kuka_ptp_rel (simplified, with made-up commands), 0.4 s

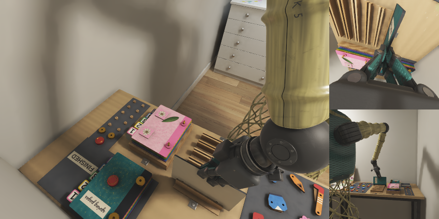R joints 114 -12 36 100 -79 -49 -27, 645 104 952, 19 -29 -94, 83 56 -1, 3. Torso joints 845. Base. Camera 834 220 1375, -31 -62 -72, -91 42 3

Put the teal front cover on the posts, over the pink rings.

PTP_REL {A1 5.46, A2 4.93, A3 4.46, A4 2.63, A5 5.69, A6 -4.14, A7 -5.26}
GRIP(0.0)
